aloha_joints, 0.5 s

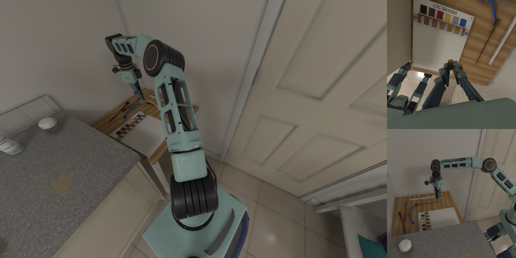R joints 40 52 43 57 -36 84 -44, 607 -228 232, -6 -4 -100, 65 -76 0, 13. Torso joints 280. Base. Camera -31 74 693, 41 -51 -76, -78 -63 0
[0.693, 0.909, 0.755, 0.999, -0.624, 1.473, -0.774, 0.09, 0.280, 0.000, 0.000, 0.000]

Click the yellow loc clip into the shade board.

[0.563, 0.988, 0.683, 0.961, -0.576, 1.377, -0.200, 0.00, 0.279, 0.000, 0.000, 0.000]
